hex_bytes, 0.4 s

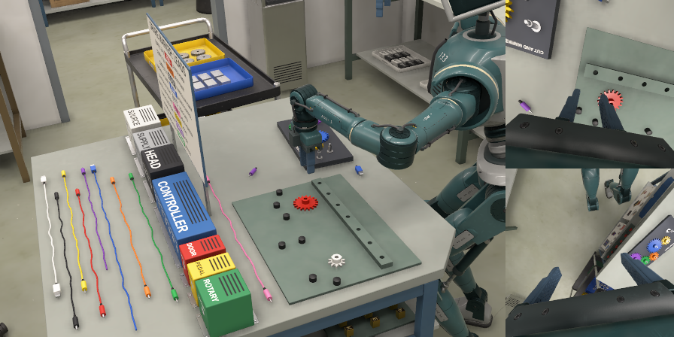R 381 635 1999, 0 100 0, -39 0 -92, 110. L 80 898 1467, 0 100 1, 33 1 -94, 36. Base. Camera 986, -4 52 85, 100 8 0

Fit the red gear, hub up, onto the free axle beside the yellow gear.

80080080080080080000067EAA58FA80A7EC83AAC9800800800
